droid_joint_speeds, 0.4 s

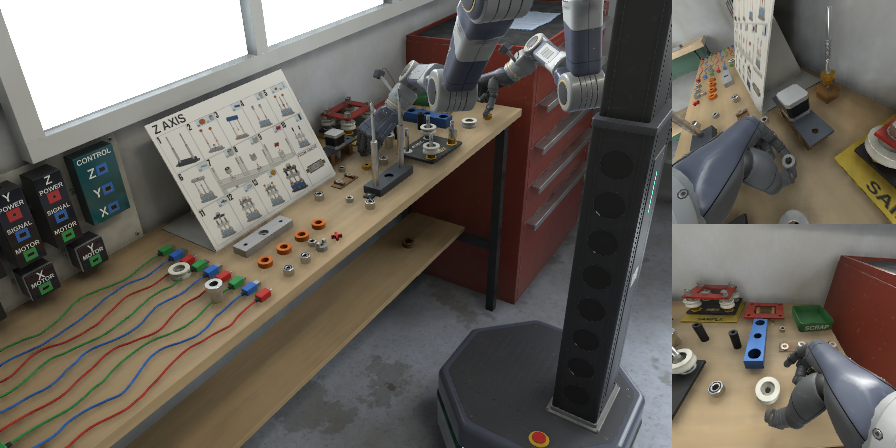R joints -14 -4 64 91 49 -71 -27, 388 -356 48, 18 50 -85, 94 -35 0, 48, tips 15 4 124, 15 89 126, 6 44 74, -10 41 66, -21 39 60. L joints -40 43 -5 32 -37 -84 138, 544 -18 16, 33 -6 -94, -18 -98 0, 8, tips 15 -28 124, 16 -59 125, 7 -44 74, -10 -41 65, -21 -39 59. Torso joints 669. Base. Camera -366 1196 698, 56 -65 -51, -79 -61 -8

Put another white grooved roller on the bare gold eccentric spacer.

[0.00, 0.00, 0.00, 0.00, 0.00, 0.00, 0.00, 0.50, 0.000, 0.000, 0.000, 0.000, 0.000, 0.000, 0.000, 0.000, 0.000, 0.000, 0.000, 0.000, 0.000, 0.000, 0.000, -0.04, -0.23, -0.05, 0.59, 0.01, -0.20, -0.32, 1.00, 0.002, -0.009, -0.003, 0.001, 0.005, -0.001, 0.000, 0.000, -0.006, 0.000, 0.000, -0.007, 0.002, -0.001, -0.007, 0.000, 0.000, 0.000, 0.000]
